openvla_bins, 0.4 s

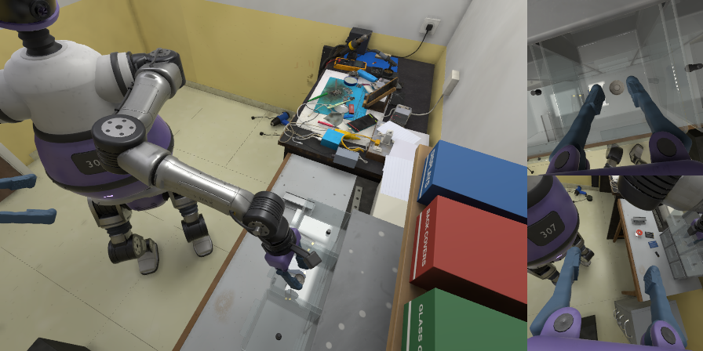R -427 43 483, 53 -1 85, 71 55 -44, 100. L 83 231 605, 39 75 54, -44 66 -60, 37. Camera 864, 1 -63 -78

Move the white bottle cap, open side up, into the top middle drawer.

128 128 128 128 128 128 255 116 96 104 96 142 130 94
